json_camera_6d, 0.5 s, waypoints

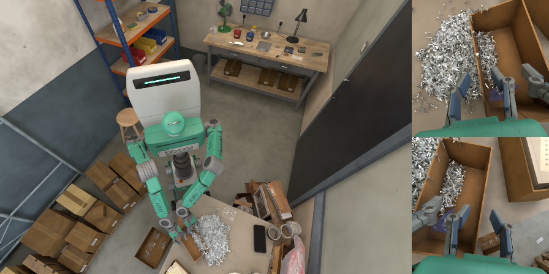R -156 672 1188, 37 84 38, -79 51 -34, 42. L -68 622 1223, 38 84 39, -79 51 -34, 42. Base. Camera 1428, 0 -55 -83
{"right": {"position": [-0.156, 0.672, 1.188], "rotation": [0.480, 0.178, -0.859, -0.794, 0.506, -0.338], "gripper": 0.042}, "left": {"position": [-0.068, 0.622, 1.223], "rotation": [0.482, 0.182, -0.857, -0.791, 0.510, -0.337], "gripper": 0.042}, "base": [0.000, 0.000, 0.000]}

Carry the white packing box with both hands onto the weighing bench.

{"right": {"position": [-0.152, 0.686, 1.199], "rotation": [0.480, 0.176, -0.859, -0.794, 0.505, -0.339], "gripper": 0.042}, "left": {"position": [-0.064, 0.635, 1.236], "rotation": [0.481, 0.181, -0.858, -0.792, 0.509, -0.337], "gripper": 0.042}, "base": [0.000, 0.000, 0.000]}
